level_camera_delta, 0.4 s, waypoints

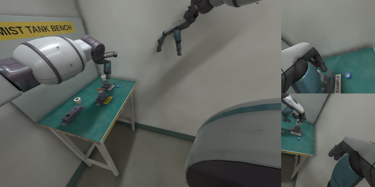R 176 147 634, 0 100 0, -75 0 66, 119, tips 21 -14 152, 30 130 154, 6 130 155. L -227 314 616, -1 100 5, 16 5 -99, 22, tips 24 -29 133, 25 -87 135, 9 -55 93. Base. Camera 1251, 0 61 79, 100 0 0

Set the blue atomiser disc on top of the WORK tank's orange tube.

R500500500500500500500 L527607557500518500499t500500500i500500500m500500500 B500500500
